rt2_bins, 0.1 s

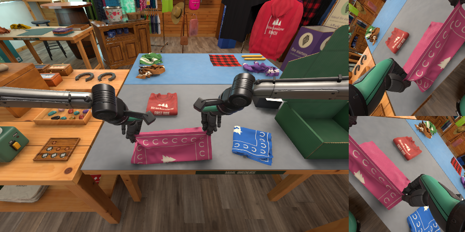R 495 -124 114, -17 -6 -98, 93 32 -18, 0, tips 17 42 125, 23 52 126, 4 46 125, -13 47 122, -28 49 109. L 468 141 105, -15 12 -98, -95 25 17, 0, tips 12 -40 124, 17 -49 125, 3 -46 125, -12 -47 122, -28 -49 109. Base. Head 0 35. Camera 139 0 511, 74 0 -67, 0 -100 0

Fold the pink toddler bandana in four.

0 135 129 123 127 131 126 255 128 128 128 128 128 128 128 128 128 128 128 128 128 128 128 134 129 123 128 131 130 255 128 128 128 128 128 128 128 128 128 128 128 128 128 128 128 128 128 128 128 128
